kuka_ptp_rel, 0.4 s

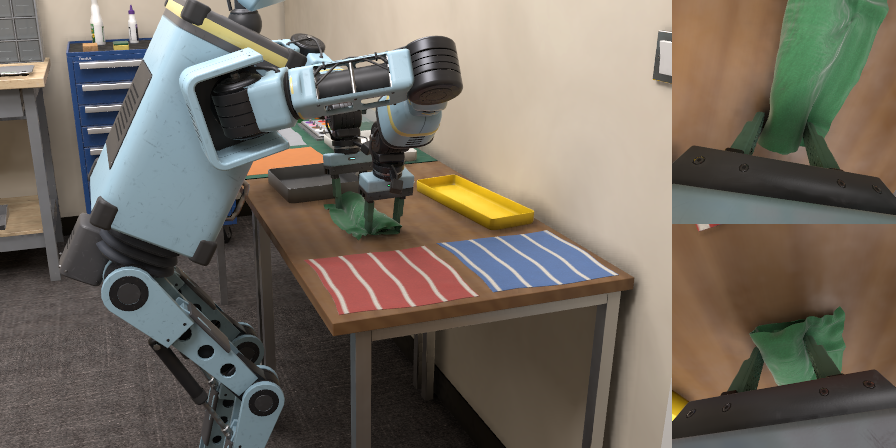R joints 134 25 -128 120 -92 46 -5, 394 -82 797, -2 17 -98, -100 -9 1, 57. L joints 120 35 -113 125 -105 61 8, 379 93 795, 2 -18 -98, -100 -9 0, 54. Torso joints 382. Base. Camera -181 -1614 1381, 27 90 -34, 96 -30 -1

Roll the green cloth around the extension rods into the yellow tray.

R: PTP_REL {A1 0.27, A2 0.17, A3 -0.09, A4 0.12, A5 0.24, A6 -0.06, A7 -0.26}
R: GRIP(51.2)
L: PTP_REL {A1 0.12, A2 0.04, A3 0.09, A4 0.11, A5 0.10, A6 0.16, A7 0.03}
L: GRIP(49.7)
